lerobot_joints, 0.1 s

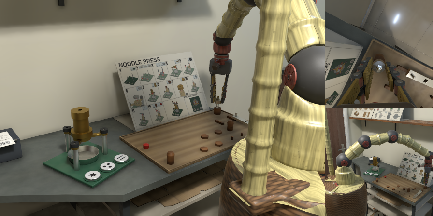R joints 20 51 20 53 0 55 28, 757 -258 884, 0 0 -100, -74 -68 0, 28. Torso joints 264. Base. Camera -429 566 1372, 85 -39 -35, -41 -91 1
{"j1.pos": 19.7, "j2.pos": 51.3, "j3.pos": 19.9, "j4.pos": 53.2, "j5.pos": 0.3, "j6.pos": 55.4, "j7.pos": 27.5, "grip.pos": 21, "t1.pos": 264.0, "forward.pos": 0.0, "left.pos": 0.0, "turn_left.pos": 0.0}

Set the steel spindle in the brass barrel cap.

{"j1.pos": 19.6, "j2.pos": 48.8, "j3.pos": 19.2, "j4.pos": 54.1, "j5.pos": 0.3, "j6.pos": 57.8, "j7.pos": 23.7, "grip.pos": 0, "t1.pos": 264.1, "forward.pos": 0.0, "left.pos": -0.1, "turn_left.pos": 0.0}
